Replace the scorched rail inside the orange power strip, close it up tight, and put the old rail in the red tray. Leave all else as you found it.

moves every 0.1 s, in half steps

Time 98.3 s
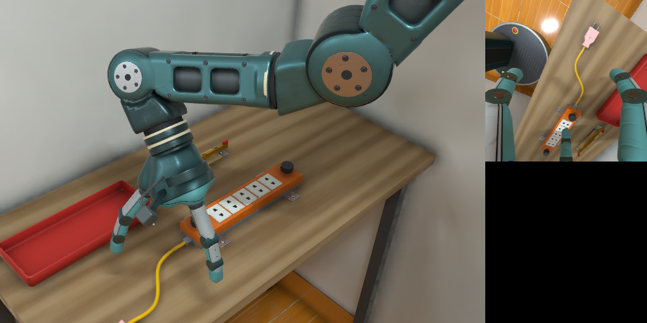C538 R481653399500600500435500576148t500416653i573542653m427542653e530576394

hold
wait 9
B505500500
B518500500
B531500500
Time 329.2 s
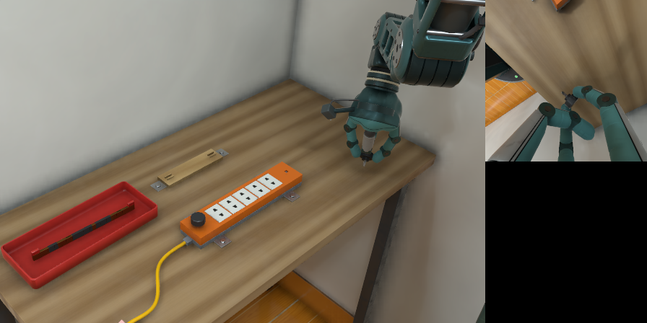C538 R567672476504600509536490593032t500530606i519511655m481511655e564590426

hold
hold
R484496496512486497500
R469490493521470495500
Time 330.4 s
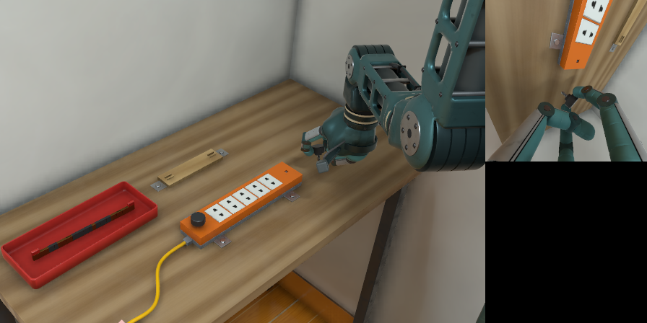C538 R543668472470578555464437569032t500530605i519511655m481511655e561598388

R449508488533442523500
R454508491526448522500
R466508494520460520500
R476508496514472515500
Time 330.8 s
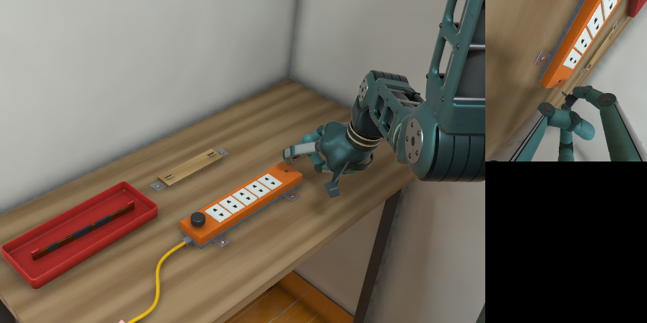C538 R533669470440560552455420540032t500530605i519511655m481511655e560598385

R487514497
R494518500502494501500
R498516499500498500500
R500512500
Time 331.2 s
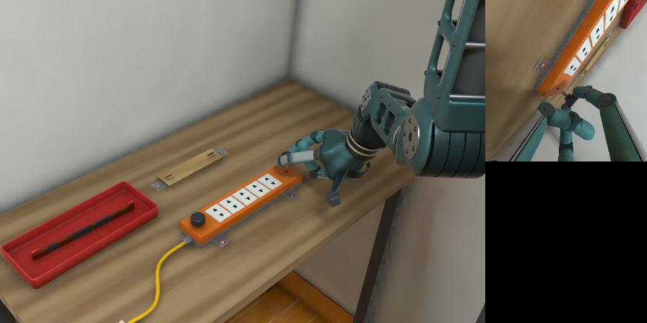C538 R531672469434556550455417534032t500530606i519511655m481511655e560598386

R502508500
hold
hold
hold
hold
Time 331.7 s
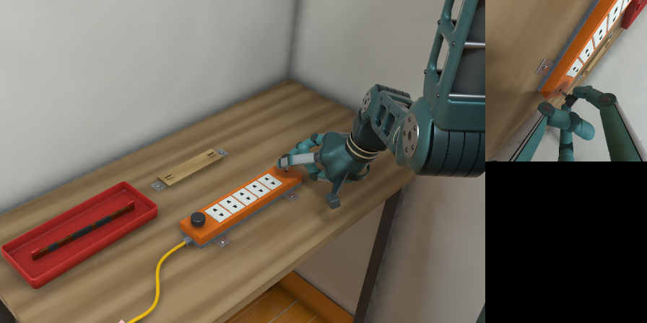C538 R531673469434557550455418535032t500530605i519511655m481511655e560598387

hold
R498502500
R499504502
R500504502
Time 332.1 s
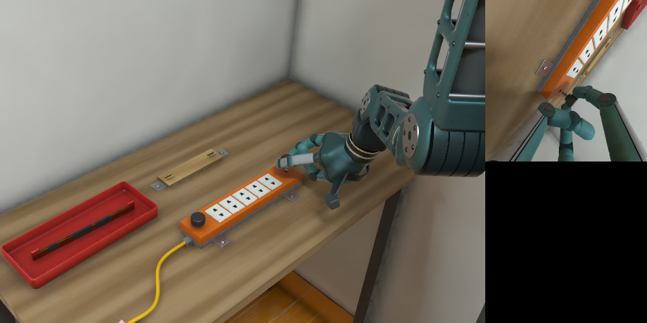C538 R531674469434557550455418535032t500530605i519511655m481511655e560598387

R500504500
R500504500
R500504500
hold
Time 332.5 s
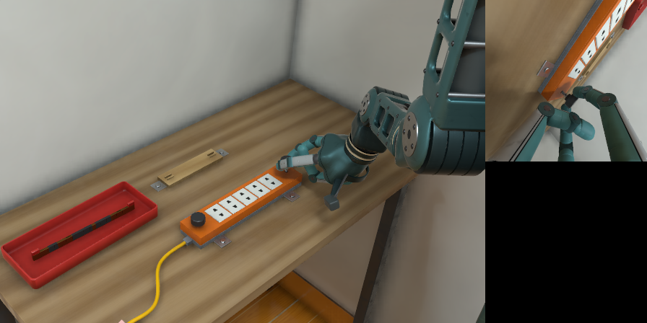C538 R531674469434557550455418535032t500530605i519511655m481511655e560598388

R500502500
R500502500
hold
hold
hold
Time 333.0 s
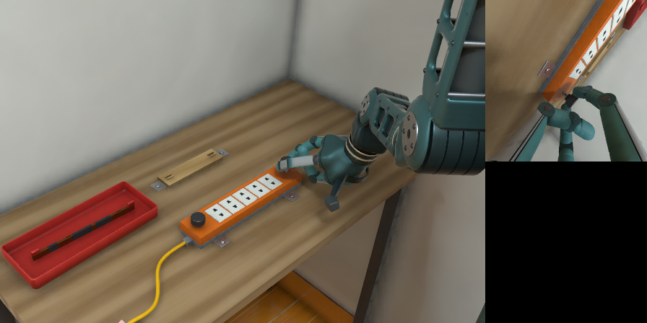C538 R531675469434557550455418535032t500530605i519511655m481511655e560598388

R500502500
hold
R500504500
R500504500
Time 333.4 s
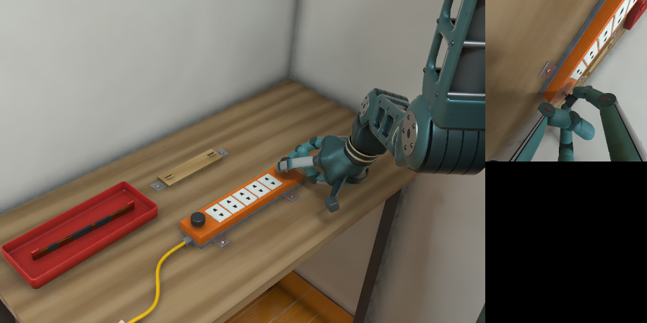C538 R531675469434557550455418535032t500530606i519511655m481511655e560598388

R500504500
R500502500
R500504500
hold
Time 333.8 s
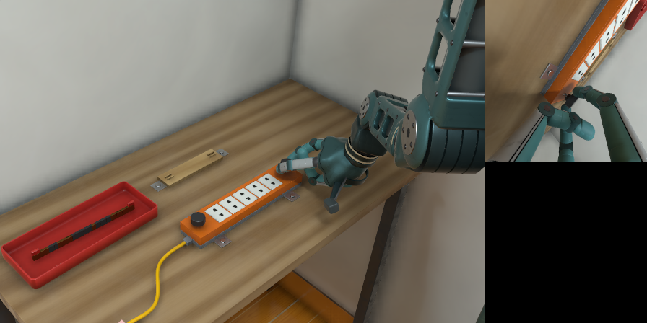C538 R531676470434557550455418535032t500530605i519511655m481511655e560598388

hold
hold
Ri502501500m498501500
hold
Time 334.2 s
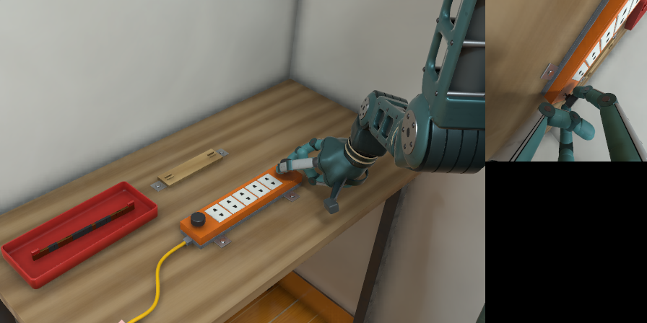C538 R531676470434557550455418535033t500530605i520511655m481511655e560598389

hold
Rt500500501i502501500m498501500
hold
Ri502501500m498501500
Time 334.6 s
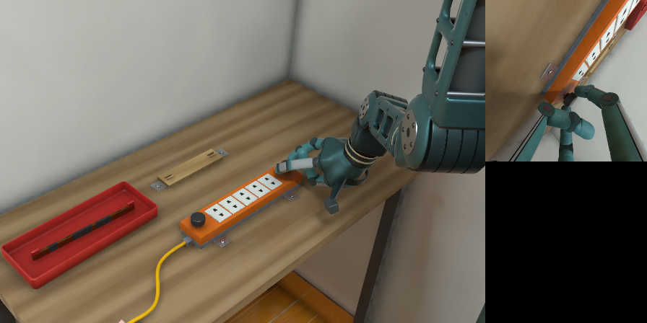C538 R531676470435557550455418535036t500530606i522512655m479512655e560598389

Ri502501499m498501499
Rt500500499
Ri502501499m498501499
hold
Rt500500501i502501500m498501500
Ri502501499m498501499
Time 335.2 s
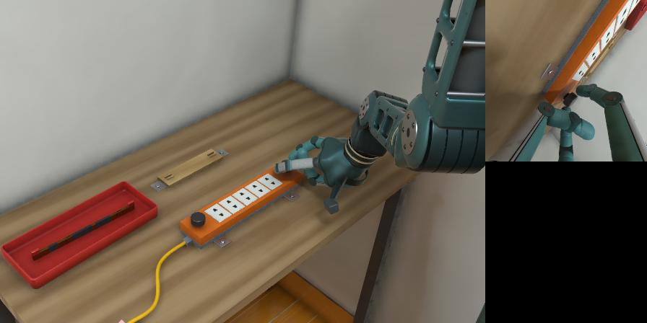C538 R531676469435557550455418535040t500530606i524514654m476514654e560598389

Rt500487522i493496499m507496499
R501496498t500449545i497499499m502499499
R503492497t500444541i503502499m497502499
R505484495t500454523i509505499m491505499
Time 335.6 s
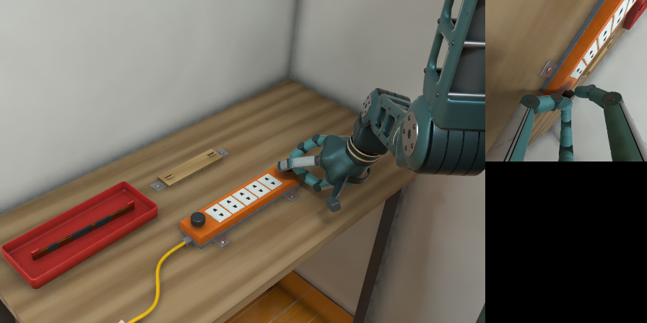C538 R532674469434556550455417534023t500493643i523513653m477513653e560598388

R504484493t500458514
R507476496t500473506i505503500
R512472491t500476504
R512470491t500482502
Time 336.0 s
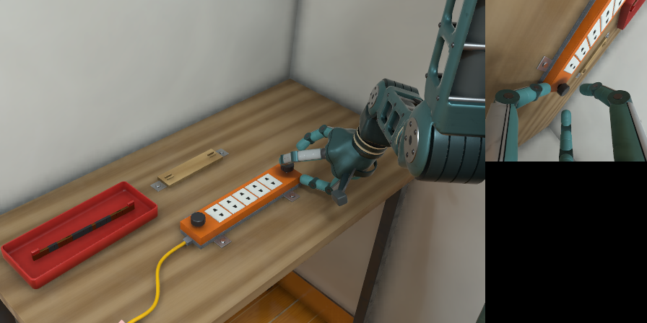C538 R533669467435557550455418535056t500460652i529517652m471517652e560598384

R511470493t500497501
R509478494t500507500
R505486497t500509500
Rt500507500
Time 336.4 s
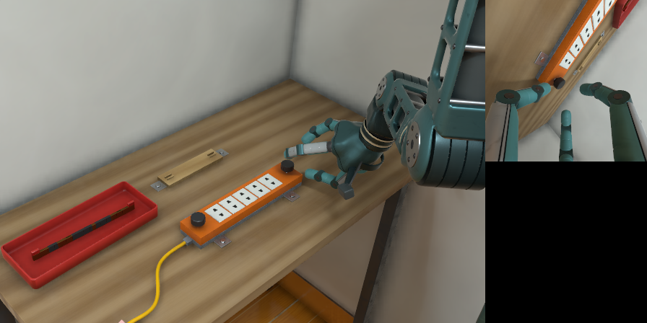C538 R535665466435557550455418535053t500464652i530517652m470517652e559597381

hold
hold
hold
R500498500
R500490500e500488500
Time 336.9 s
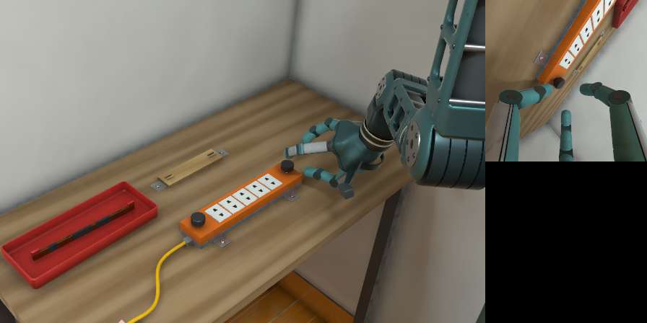C538 R535665466434557550455418535051t500466652i530517652m470517652e559597381

R500474500e500474500
R500464500e500460500
R500464500e500462500
R500476500e500474500
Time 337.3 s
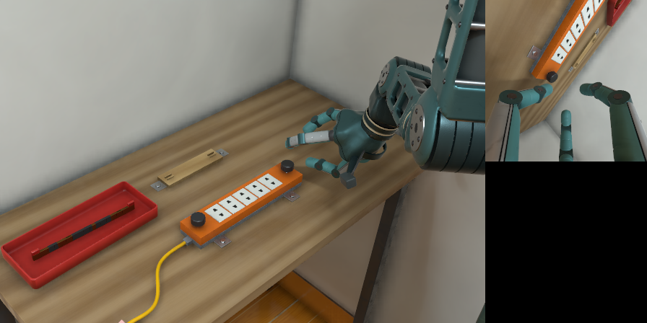C538 R535659466435557550455418535051t500466652i530517652m470517652e559591381

hold
hold
hold
R499500502496476493500t500505500i496498500m504498500
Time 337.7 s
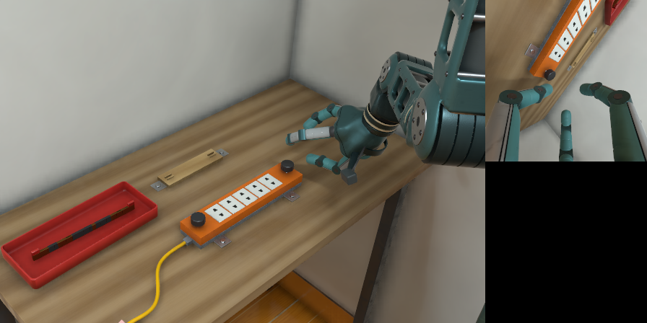C538 R535657467435557550455418535051t500466652i530517652m470517652e559590381

R496502507492450484500
R494504516489424472500i496498500
R490508517489408464500t500501500
R488508518494400460500t500504498i494497498m505497498
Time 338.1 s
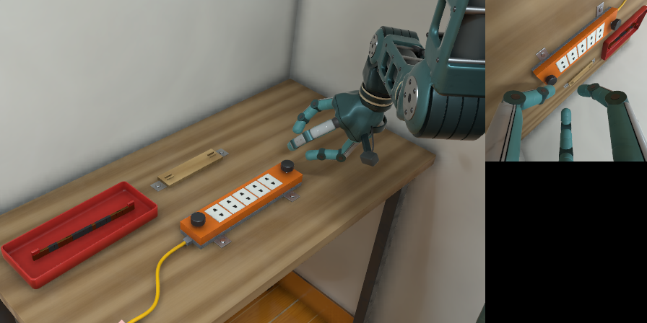C538 R534659467430571513430429512043t500471652i526515652m474515652e560590398

R485510514500398461500t500501500i499500500m501500500
R484510510509398461500t500504499i496497499m504498499
R484512510517396463500t500505499i494497498m506496498
R485514508525396467500t500499500i500500501m500500501
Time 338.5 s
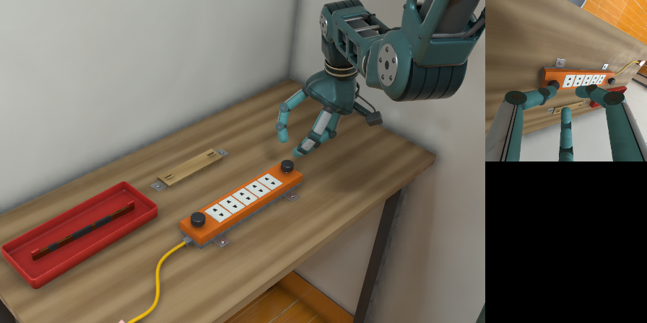C538 R531662469458587475426452454034t500475651i522512651m478513651e556587413

R485516506528398470500t500497501i503502501
R485516506533398477500m496502502
R487518505535400483500
R490516502533416492500
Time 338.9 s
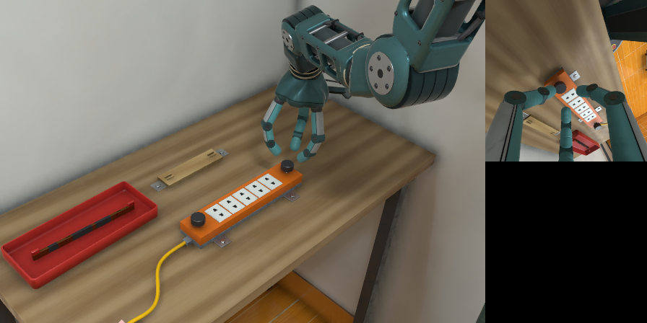C538 R529665471494597478472477407039t500472652i524514652m476514652e553588408

R492516502526436497500
R496526499515464500500
R498536500506486500500
R502534500
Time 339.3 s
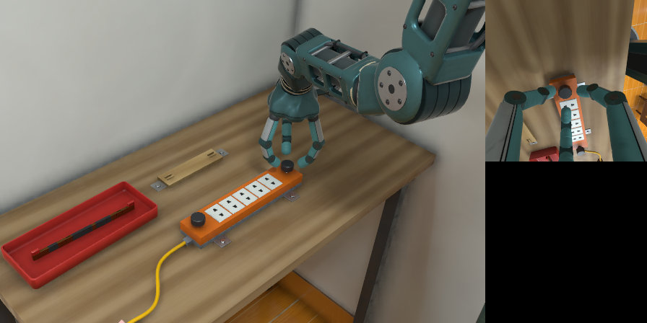C538 R528670471501599489502489401039t500472652i525514652m476514652e554589403

R500524502
R500512500
hold
hold
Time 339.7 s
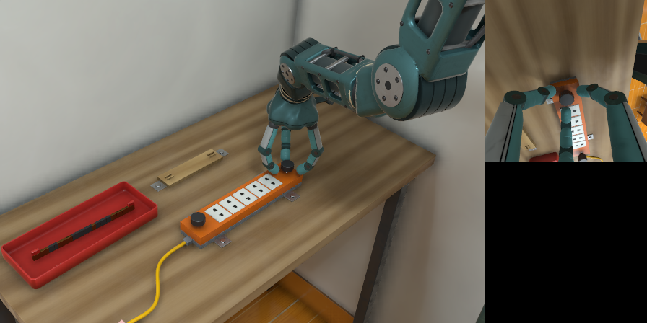C538 R528674471500599489501489401039t500472652i525514652m476514652e554589405

R502500500500502500500t500502500i498499500m502499500
R500500500500506500500t500508500i493496500m507496500
R500500500500510500500t500511500i490494500m510494500
R500500500500518500500t500506500i495497500m504498500
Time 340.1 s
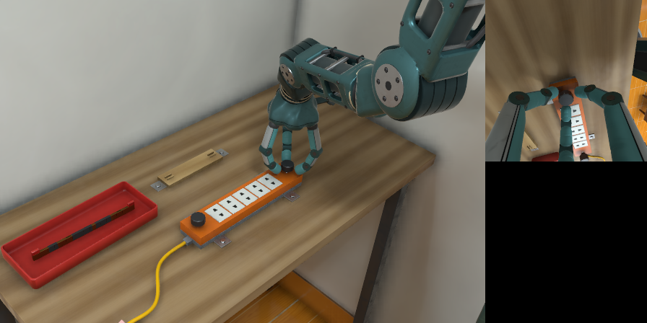C538 R529674471500599490498490401027t500479652i520511652m481511653e554589405

R502500500500548500500t500504498i494496497m507496497
R501500498500582500500t500509495i488493493m513493493
R500500500500606500500t500515492i482489489m519489488
R500500500500618500500t500515493
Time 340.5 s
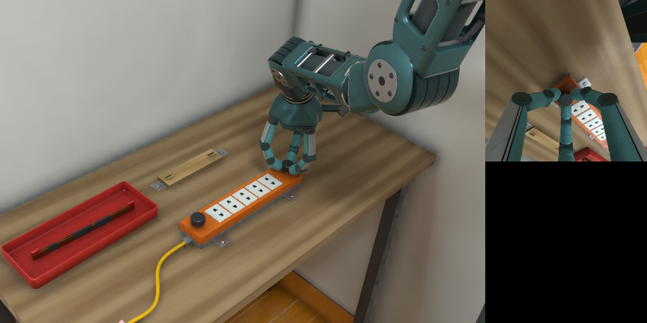C538 R529674471494599491451489414018t500481651i515508650m485509651e551588408

R500498500500624500500i484491492m518490490
R500498500500626500500m517490490
R500498500498626500500
R500498500498626500500i485491491
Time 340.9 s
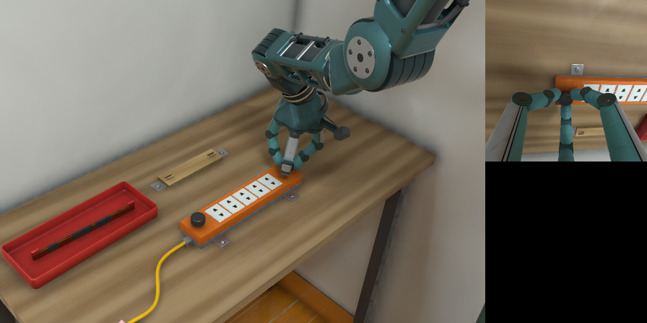C538 R529674471489599499402489482018t500482651i514508651m485509651e546585417

R500498498498626500500
R500498498500626498500
R500498498500626498500
R500498498498626500500
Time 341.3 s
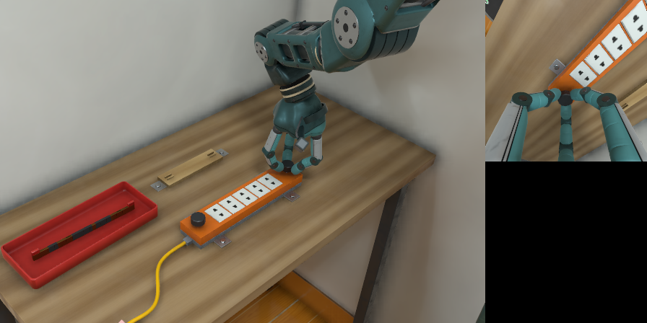C538 R529674471493599507425490565018t500482651i514508651m485509651e544580427

R500498498499626502500
R500498498500626500500
R498500499500624500500
R498500499500624500500
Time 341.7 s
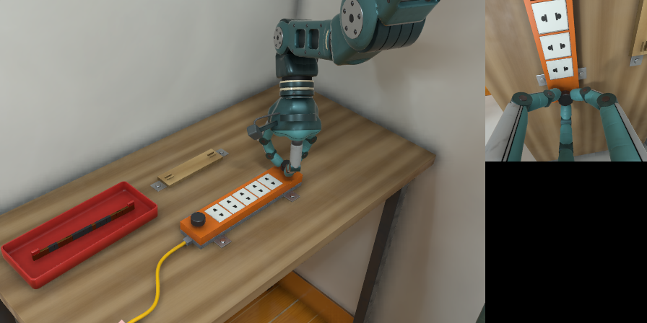C538 R529674471501599511502489599018t500482651i514508651m485509651e547580429

R498498500500626502500i485491491m517489490
R498498500500626502500i485491491m517489490
R498498500500626502500i485490491m517489490
R498500500500624500500i485490491m517488489
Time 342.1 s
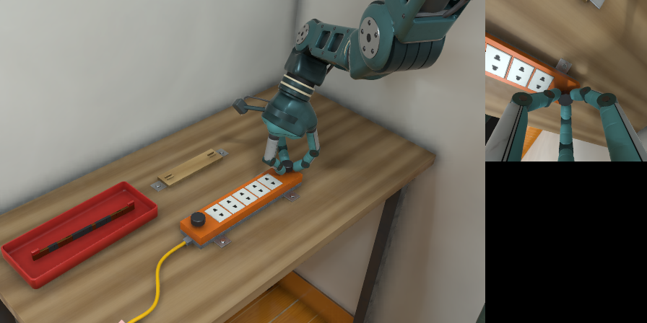C538 R529674471508599506578489561018t500482651i514508651m485509651e552584422

R498500500500626500500i485490491m517488489
R498500500502626500500i485490491m517488489
R500500500502622500500i485490491m517488489
R500500500502618500500i485490491m517488489
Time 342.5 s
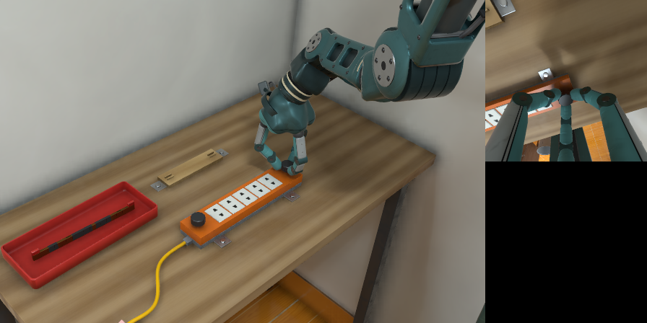C538 R529674471511599497597489479018t500482651i514508651m485509651e555588411

R500500502502612500500i485490491m517488490
R500498500502600500500i485490491m517488489
R500498500502590500500i485490491m517488490
R499500502502568500500i485490491m516488489
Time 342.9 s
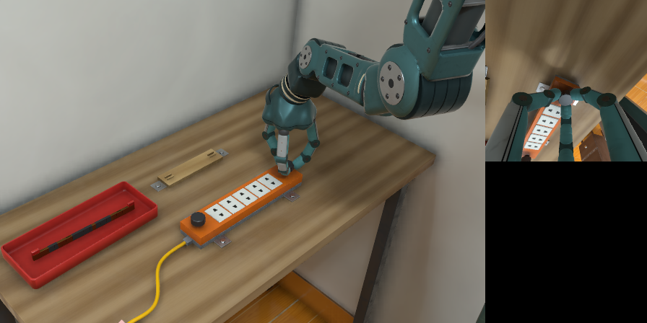C538 R529674471506599491559489420018t500482651i514508651m485508651e556589405

R499500502502536500500i485490491m516488490
Ri485490491m516488490
Ri485490491m516488490
Ri485490491m516488489
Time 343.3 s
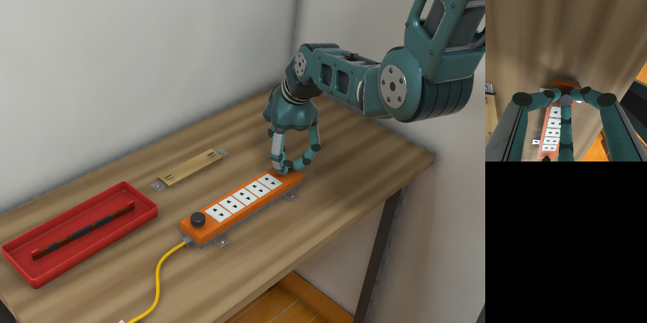C538 R529674471504600491545490411018t500482651i515508651m485508651e556589404

R499498502500494498500t500507497i492495496m509494495
R498498500500486498500t500499500i499500500m501500500
R498500500500466498500i501500500m499500500
R498500500500438498500t500498500i501501500m499501500
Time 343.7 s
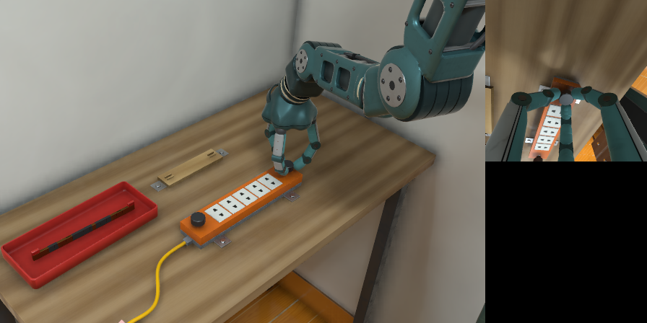C538 R528674471506599491559490420021t500480651i517510652m484509652e556589404

R500500500500416498500t500498500i501501500m498501500
R500500500500400500500
R500500500500386500500i500500499
R500500500500378500500t500501500
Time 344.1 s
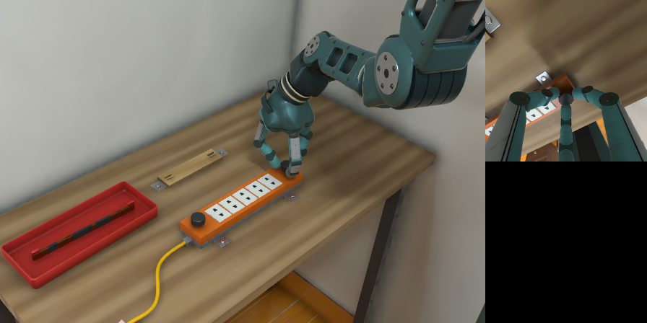C538 R529674471511599498597489479024t500478652i517510651m483510652e555588409

R500500500500378502500
R500500500499378502500
R500500500498378500500
R500498500500378498500
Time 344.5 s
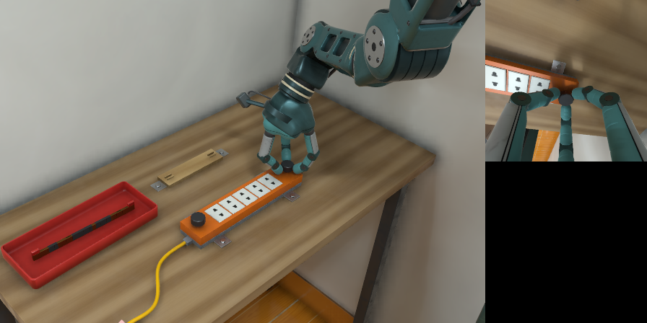C538 R529674471508599507580489560024t500480651i517510651m483510652e553585420

R500500500500378500500
R500500500500378500500t500499500i501501501m498501500
R500498500500378500500
R502498500500378498500
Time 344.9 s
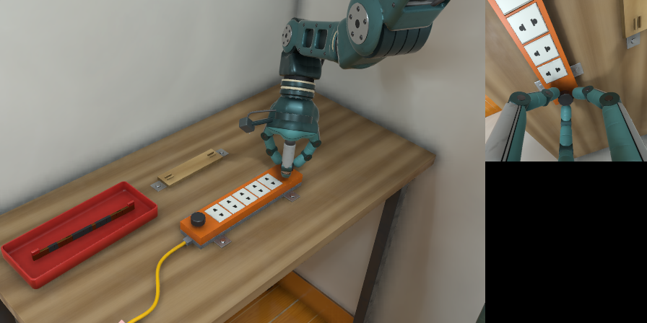C538 R529674471500599511507489599026t500479652i518510652m481511652e548581428

R502500500500378498500t500499500
R500500498498378500500i501501500m499501500
R498500500500378500500t500498501i502501501
R500500500500380500500
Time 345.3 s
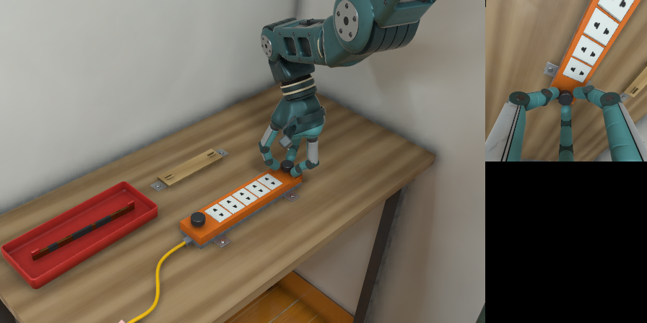C538 R529674471492599508429489570028t500477652i519511652m480511652e544580428

R502500500500380498500
R500500502500378498500
R500500502502378500500
R500500500500378500500
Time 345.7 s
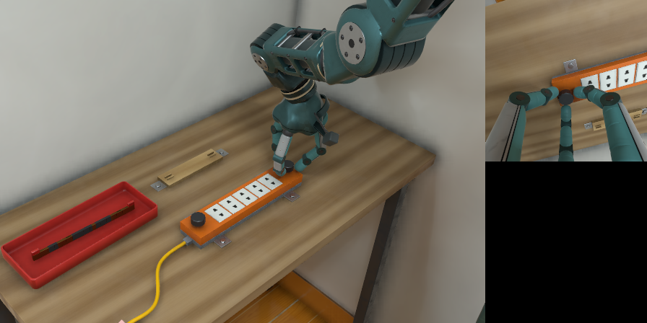C538 R529674471489599499401489493030t500477652i520512653m480512652e545583421

R500500498500378500500
R500500500500378500500
R500500500502378500500
R500500500502380500500
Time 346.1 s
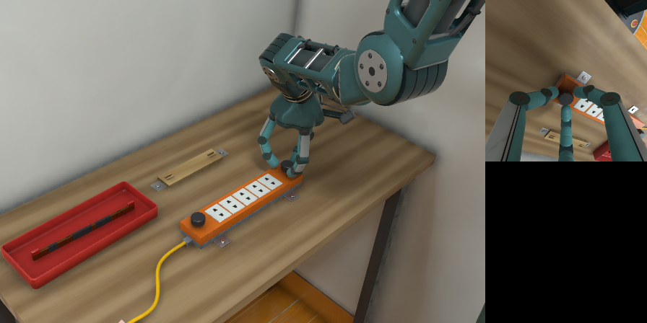C538 R528674471494599491441489420030t500477652i520512653m480512652e550587411

R500500498500384502500
R500500500500392502500
R500500502502404501500
R500500502502414500500
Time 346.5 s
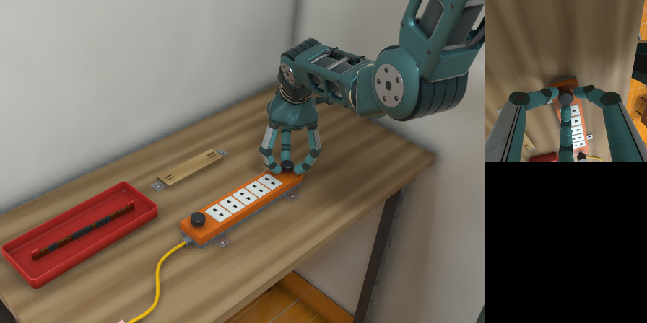C538 R528674471501599489509489401030t500477652i520512653m480512652e554589405

R500500502502444500500
hold
R502500500500496500500
hold
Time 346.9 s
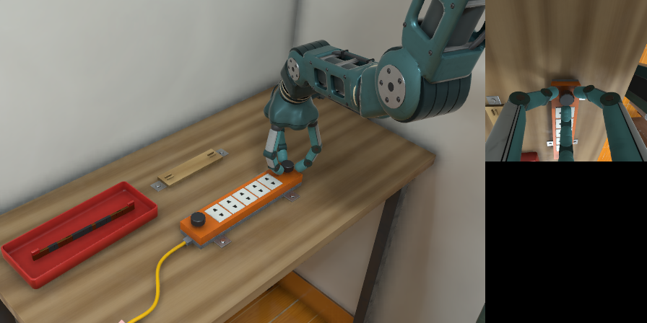C538 R529674471503600490526490404030t500477652i520512653m480512652e555589404

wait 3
R500500498
hold
R500502498
hold
